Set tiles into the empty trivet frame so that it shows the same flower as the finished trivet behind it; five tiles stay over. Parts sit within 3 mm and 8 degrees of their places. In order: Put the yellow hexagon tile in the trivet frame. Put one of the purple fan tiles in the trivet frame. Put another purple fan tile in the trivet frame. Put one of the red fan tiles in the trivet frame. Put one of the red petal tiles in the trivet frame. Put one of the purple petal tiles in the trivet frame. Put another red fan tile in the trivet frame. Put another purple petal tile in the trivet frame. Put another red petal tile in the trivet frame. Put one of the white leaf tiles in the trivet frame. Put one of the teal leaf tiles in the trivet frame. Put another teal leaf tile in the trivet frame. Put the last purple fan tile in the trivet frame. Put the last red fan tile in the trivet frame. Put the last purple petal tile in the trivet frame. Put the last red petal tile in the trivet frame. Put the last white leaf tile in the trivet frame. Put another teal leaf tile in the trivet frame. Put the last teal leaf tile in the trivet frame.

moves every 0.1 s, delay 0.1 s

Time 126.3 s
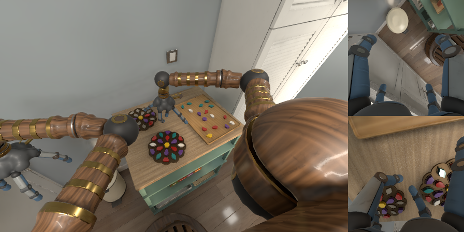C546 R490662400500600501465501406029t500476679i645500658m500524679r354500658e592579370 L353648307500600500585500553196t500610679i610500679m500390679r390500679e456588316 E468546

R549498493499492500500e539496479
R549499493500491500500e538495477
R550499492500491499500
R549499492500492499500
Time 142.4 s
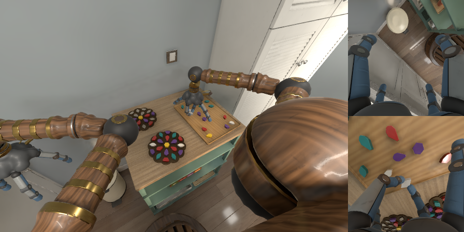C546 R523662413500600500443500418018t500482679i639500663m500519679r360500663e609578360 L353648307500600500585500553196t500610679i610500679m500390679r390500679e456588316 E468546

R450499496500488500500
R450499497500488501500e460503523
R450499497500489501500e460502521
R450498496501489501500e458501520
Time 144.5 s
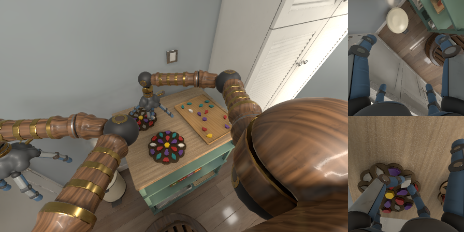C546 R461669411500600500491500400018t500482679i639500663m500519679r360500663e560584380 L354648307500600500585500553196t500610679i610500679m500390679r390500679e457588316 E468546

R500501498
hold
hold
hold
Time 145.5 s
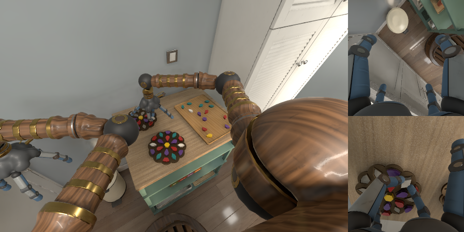C546 R461671411500600500490500401018t500482679i639500663m500519679r360500663e560585380 L354648307500600500585500553196t500610679i610500679m500390679r390500679e457588316 E468546

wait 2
Rt500501499m500499499
Rt500500501m500499500
Rt500499500m500501500
Rt500498500m500502500
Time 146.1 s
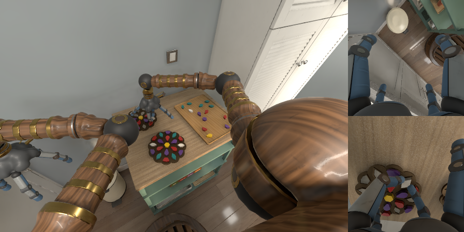C546 R462671411500600500490500401019t500481680i639500663m500520679r360500663e560585380 L354648307500600500585500553196t500610679i610500679m500390679r390500679e457588316 E468546

Rt500497499m500503499
Rm500503500
Rt500498500m500502500
hold
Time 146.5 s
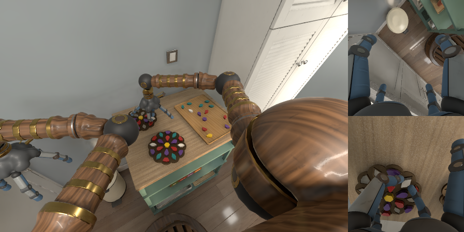C546 R462671411500600500490500401024t500478679i639500663m500522679r360500663e560585380 L354648307500600500585500553196t500610679i610500679m500390679r390500679e457588316 E468546

hold
hold
R500495498
R500487498m500501501
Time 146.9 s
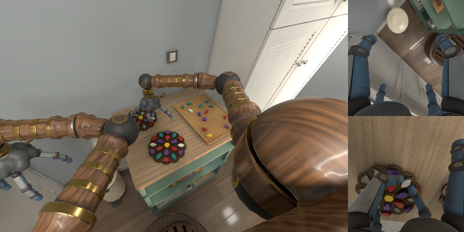C546 R462671411500600500490500401025t500478679i639500663m500522679r360500663e560585380 L354648306500600500585500553196t500610679i610500679m500390679r390500679e457588316 E468546

R501482500500501500500i502500498r498500498e498489502
R504482501500503500500i505500496m500499500r496500497
R509485503500506500500i505500495r495500496
R514490507500510500500t500501499i504500496r496500497
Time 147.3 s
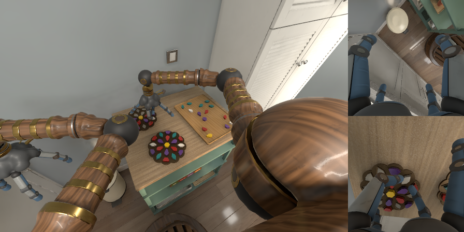C546 R463664411500600500487500401026t500478679i642500661m500523679r357500660e563580380 L354648307500600500585500553196t500610679i610500679m500390679r390500679e457588316 E468546

R519495510500514500500i503500498
R523498511500517500500r499500499
R526498512500518500500
R526499512500518500500e516500496
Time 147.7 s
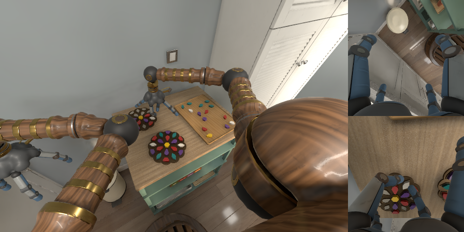C546 R472662416500600500465500406024t500479678i646500657m500522679r355500658e570581378 L354648307500600500585500553196t500610679i610500679m500390679r390500679e457588316 E468546

R525499512500519500500r498500498e513498497
R525498513500519499500r497500497
R526499513500518499500
R526499513500518500500
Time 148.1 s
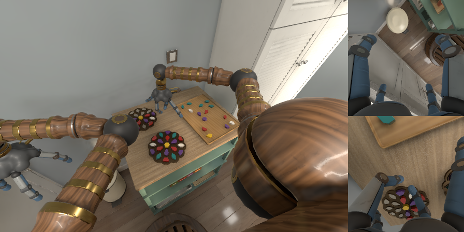C546 R483662422500600500440500420024t500479678i646500658m500522679r356500660e577581376 L353648306500600500585500553196t500610679i610500679m500390679r390500679e456588316 E468546

R525499512500519500500
R526499512501519500500r496500496e512500496
R526499512501518500500
R526498512500518500500
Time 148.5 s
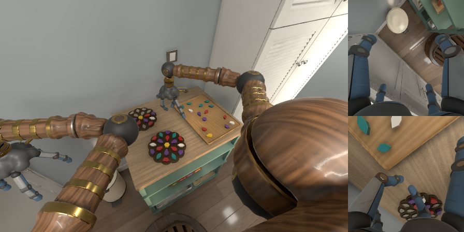C546 R495662428500600500420500441024t500479678i646500658m500522679r357500660e585581373 L353648306500600500585500553196t500610679i610500679m500390679r390500679e456588316 E468546

R525498512500518499500
R525499512500519499500
R525500512500519500500e507501497
R526502513500518500500e508501496
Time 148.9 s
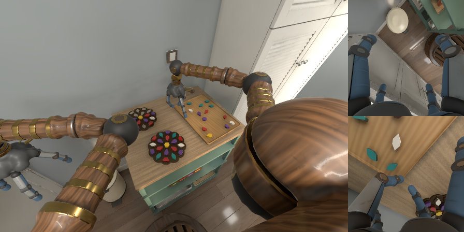C546 R506662434500600500406500466024t500479678i646500658m500522679r357500660e590582371 L353648306500600500585500553196t500610679i610500679m500390679r390500679e456588316 E468546

R524503511500516500500e506502497
R520504509500514500500e503505498
R513502506501510499500
R506500502501505499500
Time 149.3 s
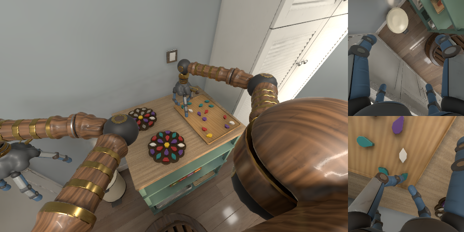C546 R515664439500600499401500489024t500479678i646500658m500522679r357500660e593583369 L353648306500600500585500553196t500610679i610500679m500390679r390500679e456588316 E468546

R502499499500502500500
R500499499
hold
hold
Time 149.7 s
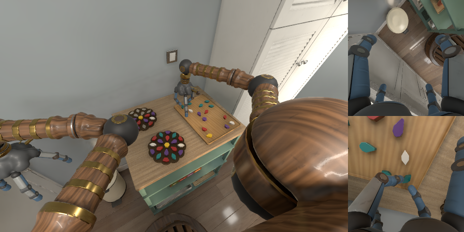C546 R517664440500600499400500492024t500479678i646500658m500522679r357500660e593583369 L353648306500600500585500553196t500610679i610500679m500390679r390500679e456588316 E468546

hold
R498505498
R497511497
R498513498
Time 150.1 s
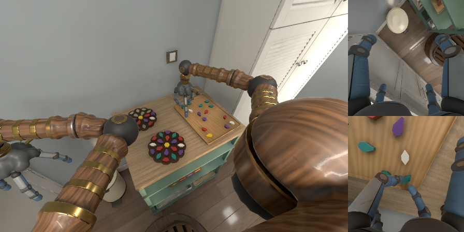C546 R516667439500600499400500492024t500479678i646500658m500522679r357500660e593585369 L353648306500600500585500553196t500610679i610500679m500390679r390500679e456588316 E468546

R499510499
R499507498
R500503498
hold
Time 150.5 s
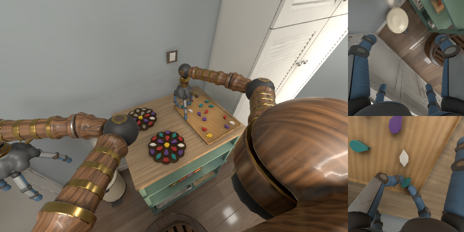C546 R516671439500600499400500492024t500479678i646500658m500522679r357500660e592587369 L353648306500600500585500553196t500610679i610500679m500390679r390500679e456588316 E468546

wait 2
Rt500504501m500494500r497500498
hold
Rt500505500m500494499
Rt500502499m500497498r499500499
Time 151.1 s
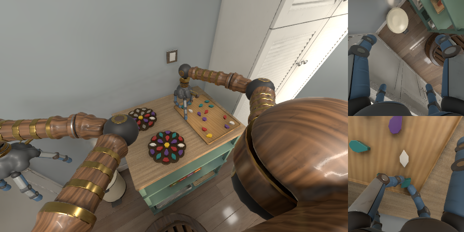C546 R516671439500600499400500492018t500481680i646500658m500519680r355500658e592587369 L353648306500600500585500553196t500610679i610500679m500390679r390500679e456588316 E468546

Ri497500502m500496497r502500502
Ri496500504r504500504
R499495499i495500504m500497499r505500504
R499487499r503500502
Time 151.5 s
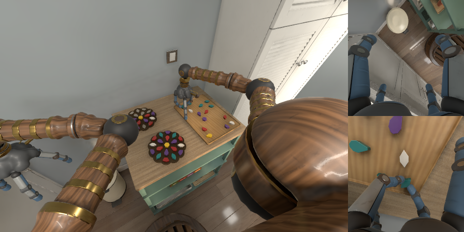C546 R516671439500600499400500492018t500481679i643500660m500518679r357500660e592587369 L353648306500600500585500553196t500610679i610500679m500390679r390500679e456588316 E468546

R497482497e497491503
R493481493501499500500i499500501r501500501e498488503
R485485487500497500500
R475489481500496500500
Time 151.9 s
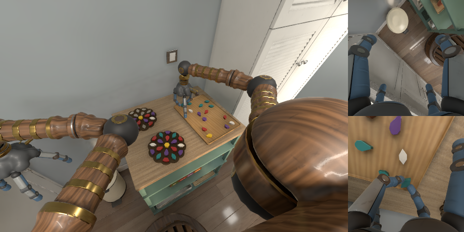C546 R514664438500600500400500491018t500481679i640500663m500519680r359500662e592582370 L353648306500600500585500553196t500610679i610500679m500390679r390500679e456588316 E468546

R465494476500495500500
R459497471500494500500e478501510
R456499468500493500500e476501510
R455499467500493500500e474503510
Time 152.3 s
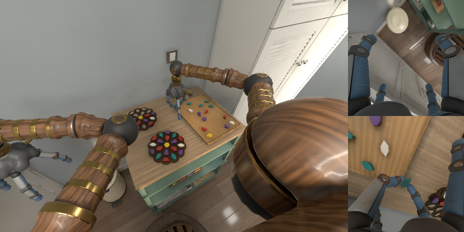C546 R498662427500600500402500482018t500481679i640500663m500519680r360500663e586582373 L353648306500600500585500553196t500610679i610500679m500390679r390500679e456588316 E468546

R455499467499493500500e471505510
R455499467499493500500e469503510
R455499467500493500500e469502509
R455499467500493500500e468504508
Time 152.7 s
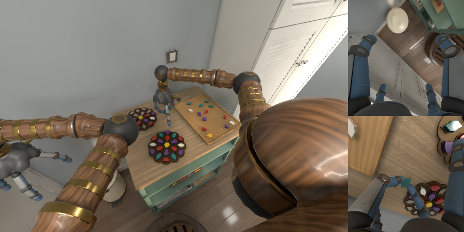C546 R478662413501600500404501472018t500481679i640500663m500519680r360500663e574583377 L353648307500600500585500553196t500610679i610500679m500390679r390500679e456588316 E468546

R455501467500493501500e464504508
R455504468500493501500
R459506471500494501500
R466507475500495500500
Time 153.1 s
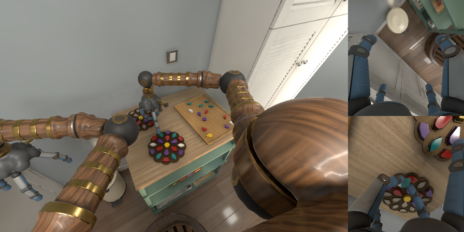C546 R459664400500600500408500462018t500481679i640500663m500519680r360500663e559585380 L354648307500600500585500553196t500610679i610500679m500390679r390500679e457588316 E468546

R477505482500496500500
R488503490
R496500496
R499499498
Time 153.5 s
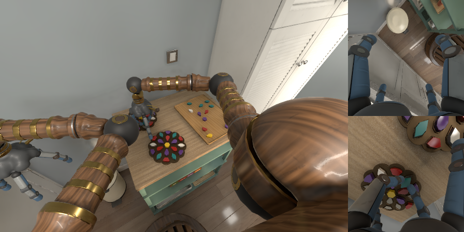C546 R451666394501600500409501458018t500481679i640500663m500519680r360500663e553587380 L354648307500600500585500553196t500610679i610500679m500390679r390500679e457588316 E468546

Re496497501
hold
hold
R498502497
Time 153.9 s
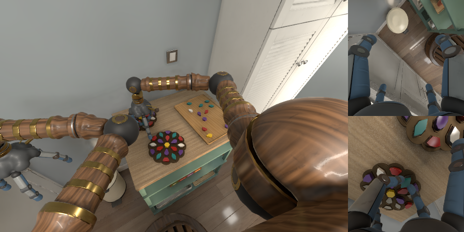C546 R450666394500600500409500458018t500481679i640500663m500519680r360500663e553585380 L354648307500600500585500553196t500610679i610500679m500390679r390500679e457588316 E468546

R497506497500501500500
R498507497
R500506498
R500503498
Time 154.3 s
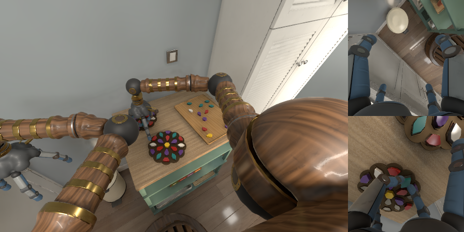C546 R449669393500600500409500459018t500481679i640500663m500519680r360500663e552587380 L354648307500600500585500553196t500610679i610500679m500390679r390500679e457588316 E468546

R500501499
hold
hold
hold
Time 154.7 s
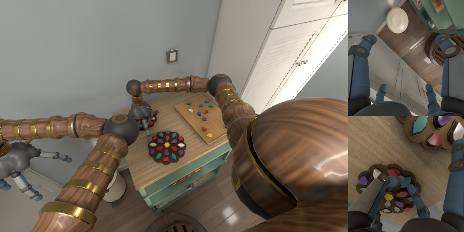C546 R449670393500600500409500459018t500481679i640500663m500519680r360500663e552588380 L354648307500600500585500553196t500610679i610500679m500390679r390500679e457588316 E468546

hold
R500500499
R500501499
R500502499
hold
R500500498
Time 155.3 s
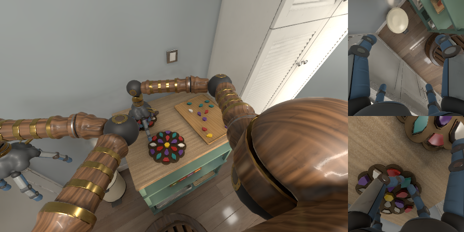C546 R450671394500600500409500459018t500481679i640500663m500519680r360500663e552588380 L354648307500600500585500553196t500610679i610500679m500390679r390500679e457588316 E468546

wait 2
Rm500498499
Rt500501500m500499500
Rt500499500m500501500
Rt500498500m500501500
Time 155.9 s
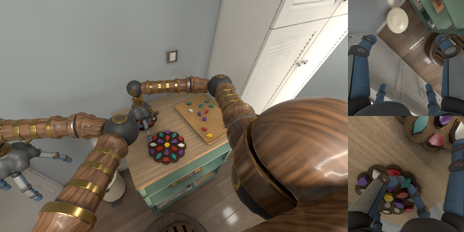C546 R450671393500600500409500459019t500481680i640500663m500519680r360500663e552588380 L354648307500600500585500553196t500610679i610500679m500390679r390500679e457588316 E468546

Rt500498500m500502500
Rt500497500m500503500
Rt500498500i502500499r498500499
Ri503500498r497500498
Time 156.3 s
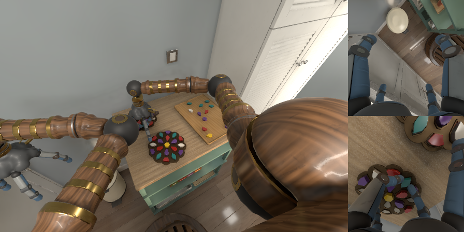C546 R450671393500600500409500459024t500478680i640500663m500521680r360500663e552588380 L354648307500600500585500553196t500610679i610500679m500390679r390500679e457588316 E468546

Rm500501500
hold
R500498499
R500491499i501500499
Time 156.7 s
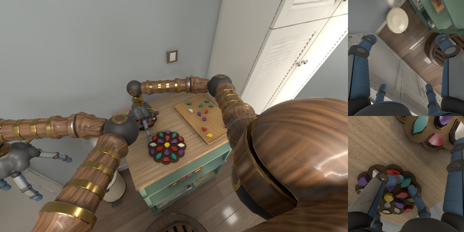C546 R450671393500600500409500459025t500477680i642500662m500522680r358500661e552588380 L354648307500600500585500553196t500610679i610500679m500390679r390500679e457588316 E468546

R500484499500499500500i502500498r499500499
R504482501500498500500t500501499i504500497m500500499r498500498
R510484505500496500500i505500496r497500497
R519488512500491500500e514491500
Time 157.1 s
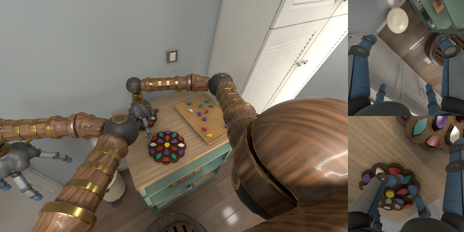C546 R451665394500600500410500457025t500478679i643500661m500522679r357500660e555585380 L354648307500600500585500553196t500610679i610500679m500390679r390500679e457588316 E468546

R527492519500488500500e520491499
R535496524500485500500r499500499e526494497
R540498527500482500500i502500498e530497495
R542499528500481500500e530497494
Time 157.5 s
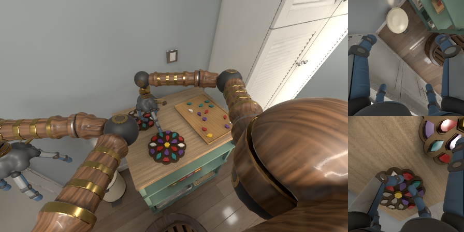C546 R464662404500600500421500439024t500478679i644500659m500522679r355500658e567582379 L354648307500600500585500553196t500610679i610500679m500390679r390500679e457588316 E468546

R542499528500482500500e526498494
R541499528501482499500i503500497e526496493
R541499528501481499500e523497493
R542499528500481500500e522497493
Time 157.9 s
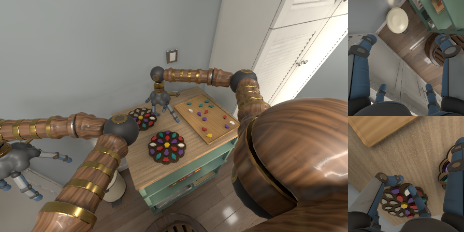C546 R482662416500600500441500419024t500478679i644500660m500522679r354500658e579580376 L353648306500600500585500553196t500610679i610500679m500390679r390500679e456588316 E468546

R542499528500482500500e520498493
R542499528501482500500e517497494
R541498527501481500500e514497495
R541498528501481499500e512497495
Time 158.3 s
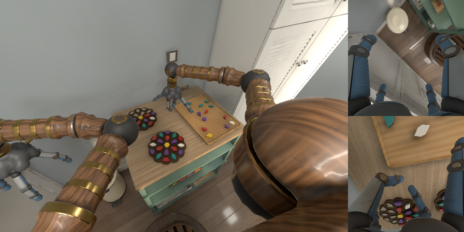C546 R501662429500600500467499406024t500478679i644500660m500522679r354500658e589578372 L353648306500600500585500553196t500610679i610500679m500390679r390500679e456588316 E468546

R542498529501482499500e509499496
R542500528501482500500e509500496
R541501527501482500500e508501496
R534502523501484500500e503504498
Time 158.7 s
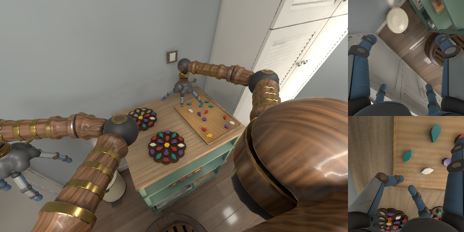C546 R519663442500600500494500400024t500478679i644500660m500522679r354500658e594578369 L353648306500600500585500553196t500610679i610500679m500390679r390500679e456588316 E468546

R527503518501488500500e500503500
R516503510501493499500
R507501503501497499500
hold
